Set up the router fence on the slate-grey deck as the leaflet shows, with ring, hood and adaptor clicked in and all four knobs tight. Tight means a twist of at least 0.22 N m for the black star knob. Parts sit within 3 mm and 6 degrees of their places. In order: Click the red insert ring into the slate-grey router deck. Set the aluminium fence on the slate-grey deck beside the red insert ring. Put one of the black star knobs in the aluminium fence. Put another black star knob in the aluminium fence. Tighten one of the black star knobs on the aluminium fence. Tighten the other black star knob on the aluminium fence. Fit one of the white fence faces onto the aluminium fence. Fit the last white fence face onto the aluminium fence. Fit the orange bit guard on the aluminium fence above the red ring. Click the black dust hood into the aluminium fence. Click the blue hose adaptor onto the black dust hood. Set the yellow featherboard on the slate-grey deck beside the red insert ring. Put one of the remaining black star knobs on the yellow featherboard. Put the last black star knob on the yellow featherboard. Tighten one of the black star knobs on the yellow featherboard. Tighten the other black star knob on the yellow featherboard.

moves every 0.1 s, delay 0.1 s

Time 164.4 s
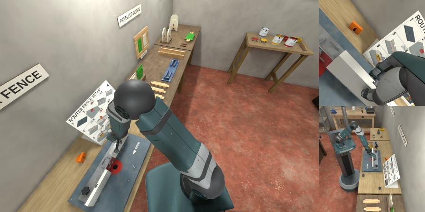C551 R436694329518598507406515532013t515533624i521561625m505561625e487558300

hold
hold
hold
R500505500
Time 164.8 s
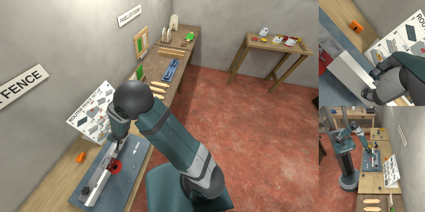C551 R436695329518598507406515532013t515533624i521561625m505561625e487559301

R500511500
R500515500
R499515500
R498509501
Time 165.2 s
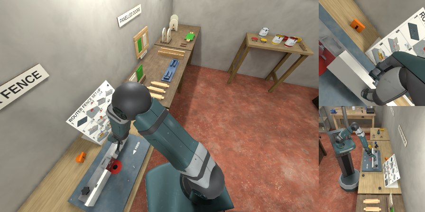C551 R436699329518598507406515532013t515533624i521561624m505561625e485561302

R497504501t500510497i500494498m500496498
Rt500504499i500499500m500499500
R496500502t500500499i500502500m500502500
Rt500498500i500505501m500505501
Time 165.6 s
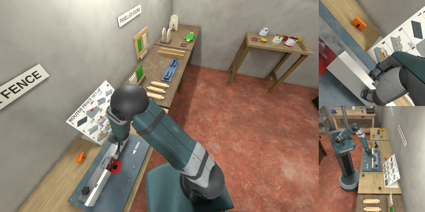C551 R436701329518598507406515532014t515531624i521560624m504560625e483563303

R496499502t500502499i500502500m500502500
R497499501t500502499i500503500m500503500
R497500501t500501499i500502500m500503500
R497505501i500502500
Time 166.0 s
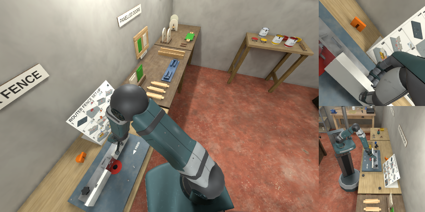C551 R435701330518598507406515532023t515525625i521563624m504563625e483564303

R498511500t500503499m500502500
R499514500t500505499m500501500
R499514500t500506499
R500514500t500507499
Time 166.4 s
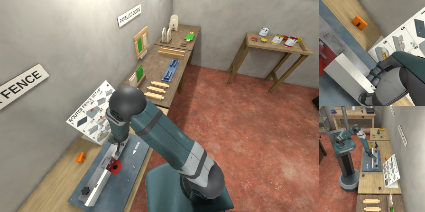C551 R434705330518598507406515532028t515523625i521565624m504566625e481567304

R499513500t500507499
R499508501t500508499
R499503501
Rt500508499
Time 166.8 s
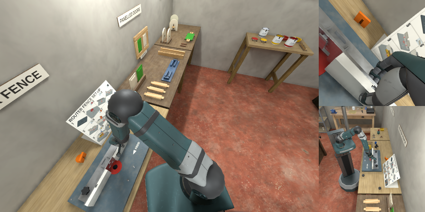C551 R434710330518598507406515532027t515524625i521565624m504566625e479571305

Rt500508498
R499499500t500505498i500503500m500503500
R500493500i500504501
R500485500
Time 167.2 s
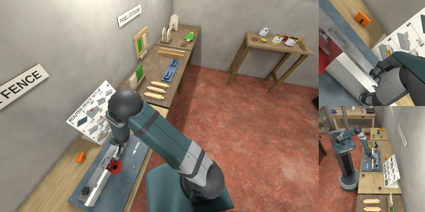C551 R435710330518598507406515532027t515525624i521566624m504568625e478571305

R500474500t501505499
R500466501500501500500t501498500i500507500m500506500
R500463505495508500500t500495500i500507500m500507500
R500466509490517499500t500491501i500506500
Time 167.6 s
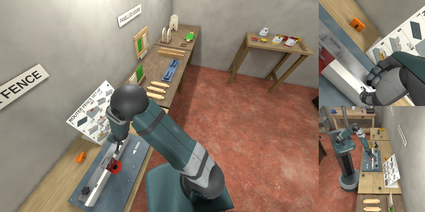C551 R435699330518598507407515533031t516526623i521572625m504572625e483563303

R500477513487524499500t500493501
R500489514486527499500
R500496514486529499500t500498500
R500499515487529499500
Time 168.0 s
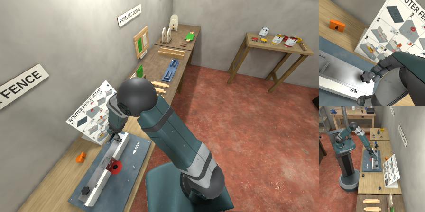C551 R434691334517597482424524560043t515518624i521576625m504576625e489558302

R501500515488529498500
R501500514488529498500
R501500514489529497500
R502501513490528497500
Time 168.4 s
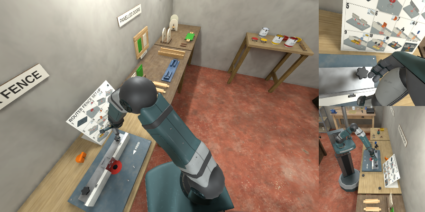C551 R434690339507591460455539580044t515517624i521576625m504576625e489560306

R502501511492523498500
R501501507495516498500
R500500504497509499500
hold
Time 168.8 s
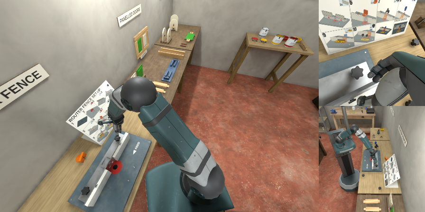C551 R434691342497586450481549585044t515517624i521576625m504576625e488563309

hold
hold
B501500503
B505500512
B512500526
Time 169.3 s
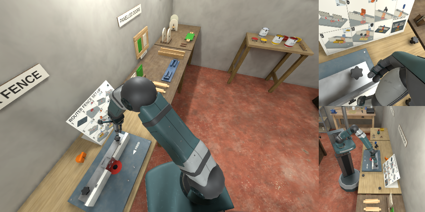C551 R434690342496586450482549585044t515517624i521576625m504576625e488563310

R500500500 B518501542
R499501500 B524501558
B528502569
R499500499500499500500 B532503579
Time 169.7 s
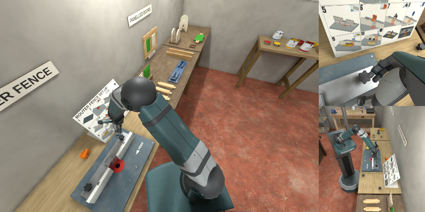C551 R434690342496586450482549585044t515517624i521576625m504576625e488563310

B535504587
B537504589
B538504588
B537504585
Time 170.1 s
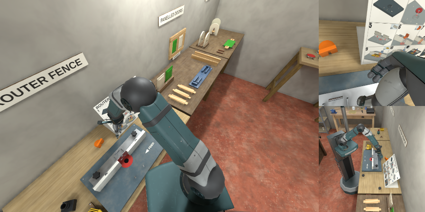C551 R434690342497586450481549585044t515517624i521576625m504576625e488563310

B536504581
B533504574
B529504564
B524503551
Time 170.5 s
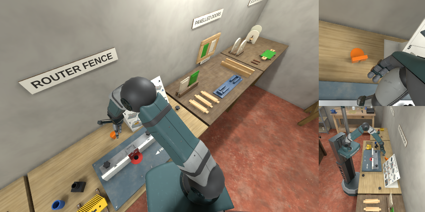C551 R434691342497586450481549585044t515517624i521576625m504576625e488563309

R501499500 B518503537
B512502523
B505502510
R501500500500501500500
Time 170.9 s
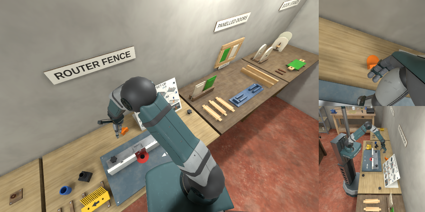C551 R434690342497586450482549585044t515517624i521576625m504576625e488563309

hold
hold
hold
R501500503498507499500 B500500500
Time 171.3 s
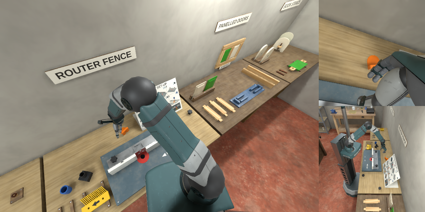C551 R434690342496586450482549585044t515517624i521576625m504576625e488563310

R502500506495515498500
R502500510493524496500
R503501512492529495500
R503501513492531495500
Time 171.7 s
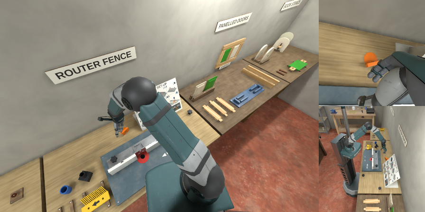C551 R434690344489583446500554584044t515517624i521576625m504576625e488565311

R503501512493531494500
R502501512494531493500
R502502512494531492500
R502504512495531492500
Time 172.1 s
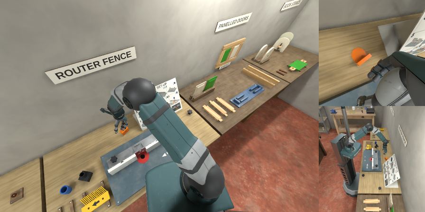C551 R434691350471580447541560568044t515517624i521576625m504576625e487568315

R502506511496531491500
R501507511496531490500
R501508511497531489500
R501511511498531488500
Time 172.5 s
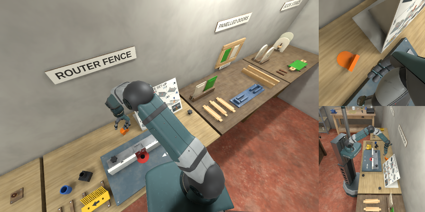C551 R435693355460581457573556539044t515517624i521576625m504576625e485575318

R500512511499530488500
R500513511499530487500
R500514511500530486500
R499517511501529486500
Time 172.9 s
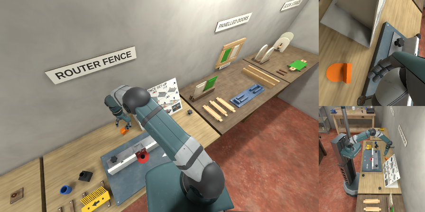C551 R435698360460588474591542501044t515517624i521576625m504576625e482585322

R499519510502527486500
R499521507501519490500
R500522504501510494500
R500515502
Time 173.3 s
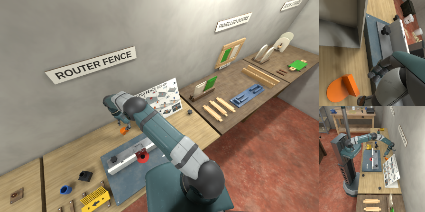C551 R435706365470595488591525467044t515517624i521576625m504576625e479601325

hold
hold
R501499500500500500500
hold
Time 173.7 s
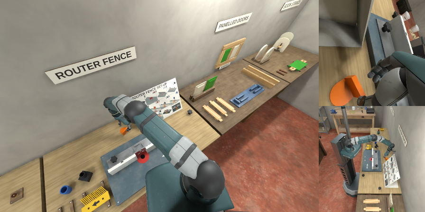C551 R435710365472595490591523465044t515517624i521576625m504576625e478606326

R500501500
R500509500
R500517500
R500522500
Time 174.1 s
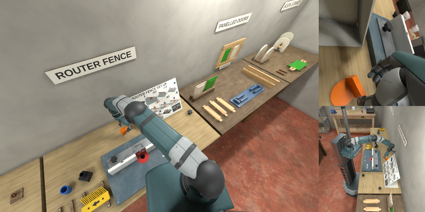C551 R435712365472595490591523464044t515517624i521576625m504576625e478607326

R500522500
R500520500
R500517500
R500511500
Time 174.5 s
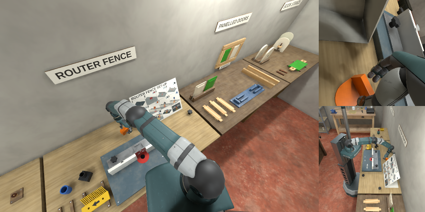C551 R435721365472595490591523465044t515517624i521576625m504576625e478615326

hold
hold
hold
Rt500505500i500495500m500495500
hold
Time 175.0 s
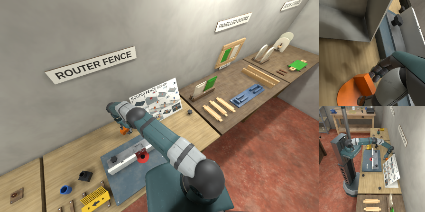C551 R435723365472595490591523465044t515517624i521576625m504576625e478618326

Ri500495500m500495500
Rt500504500i500495500m500495500
Rt500504500i500495500m500495500
Ri500495500m500495500
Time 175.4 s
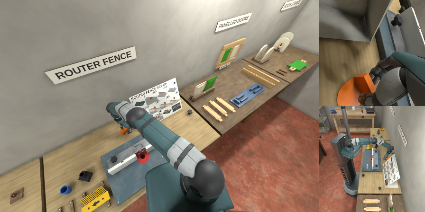C551 R435723365472595490591523465031t515523624i521569625m504569625e478618326

Rt500504500i500495500m500495500
Rt500504500i500495500m500495500
Rt500504500i500495500m500495500
Rt500504500i500495500m500495500
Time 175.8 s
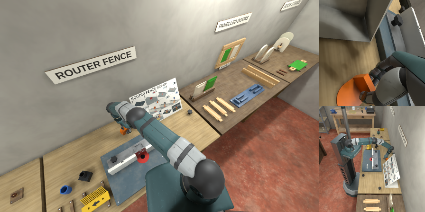C551 R435723365472595490591523465021t516527624i521563626m504563625e478618326

Rt500504500i500494500m500495500
Rt499504500i500494500m500495500
Rt499500500i500499500m500495500
Rm500495500
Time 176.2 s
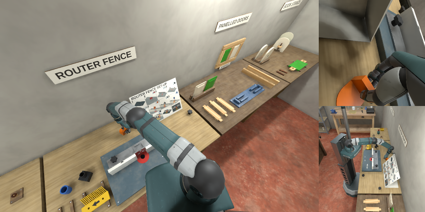C551 R435723365472595490591523465013t515530625i521558626m504557625e478618326

Rm500495500
Rt501506499i500496499m500499499
Rt501512497i500492497m500499498
Rt502518495i499489496m500497497
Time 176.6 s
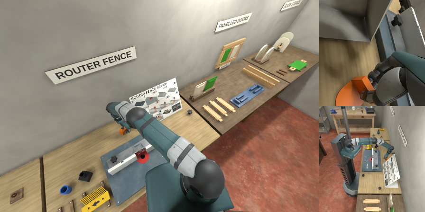C551 R435723365472595490591523465012t515529625i521558626m504554626e478618326

Rt502518495i499489496m500495498
Rt502516495
R501495500m500494497
R501487500i500489496
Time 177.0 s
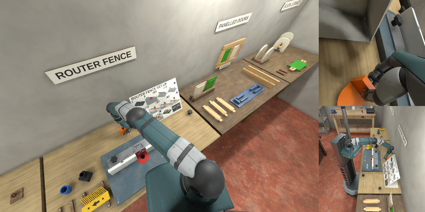C551 R435722365472595490591523465009t514532624i521557625m504555625e478618326

R501476500500497502500
R503467499499491506500
R505467498499483511500
R507477497500476514500
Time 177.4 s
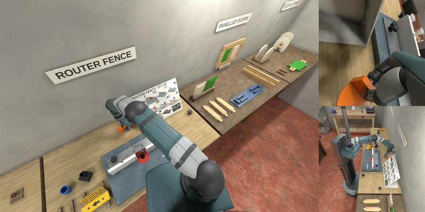C551 R436712365467594487592528472009t514532624i522557625m504555625e479607326

R508486496500472515500
R507490496501470515500
R507491497502470514500
R507491496503469513500
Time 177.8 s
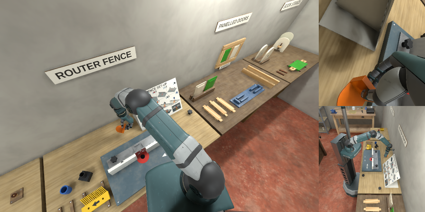C551 R438706363456585471587548509009t514532624i522556625m504555625e483589325

R506491496505468513500
R505490496506468512500
R506490496507468510500
R506491496507468509500
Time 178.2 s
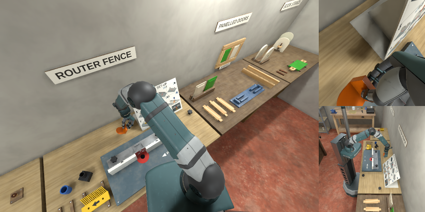C551 R440702361458580457564560548009t514532624i522556625m504555625e488578323

R505491496508469508500
R505490496509469507500
R504490496510468506500
R504490495511468505500
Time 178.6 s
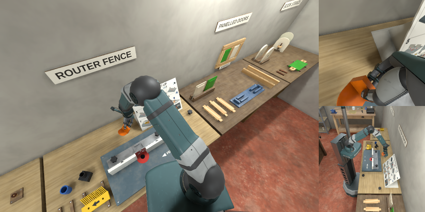C551 R443698359471582451528557577009t514532624i522556625m504555625e491571321

R504490494512468504500
R504490494512469503500
R504490494513469502500
R504490493514469501500
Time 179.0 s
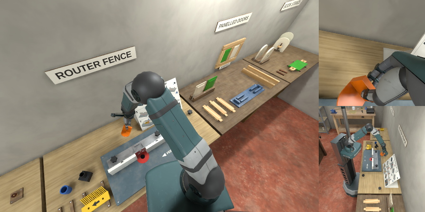C551 R446694357488589456487542590009t514532624i522556625m504555625e494565318

R504491493515469500500
R504491492515470499500
R504491492516470498500
R504491492517471498500
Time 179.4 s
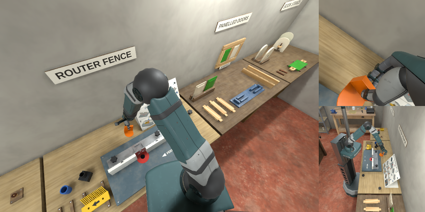C551 R448690355504597475448524582009t514532624i522556625m504555625e497559314

R504491492517472497500
R504491491518472497500
R504493492516475497500
R504495494513481497500
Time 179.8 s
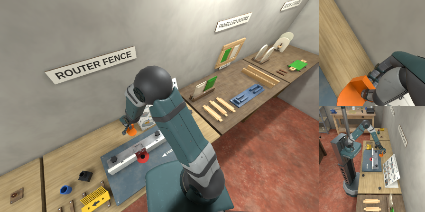C551 R450687353512599504419508558009t514532624i522556625m504555625e498555309

R503497496508488498500
R501498498
hold
R500500500500500500500
